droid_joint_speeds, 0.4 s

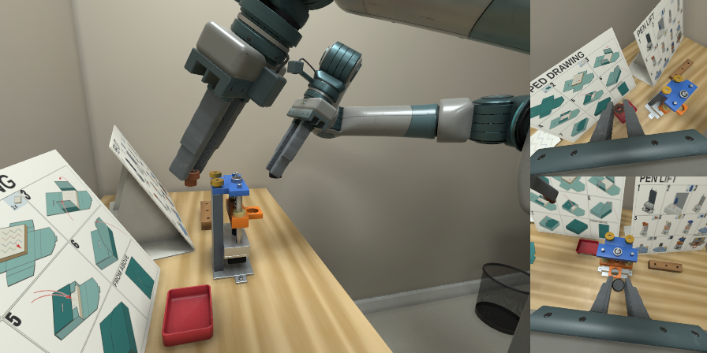R joints 81 50 -59 118 -114 101 62, 648 -284 215, 51 -2 -86, -5 -100 0, 27. L joints 96 1 -72 55 75 -76 -164, 832 -106 273, 44 -33 -84, -60 -80 -1, 22. Torso joints 620. Base. Camera 836 242 358, -29 -92 -28, -96 29 4

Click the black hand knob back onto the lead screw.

[0.19, -0.27, -0.02, -0.61, -0.06, -0.02, -0.34, 1.00, 0.00, 0.00, 0.00, 0.00, 0.00, 0.00, 0.00, 1.00, 0.000, 0.000, 0.000, 0.000]
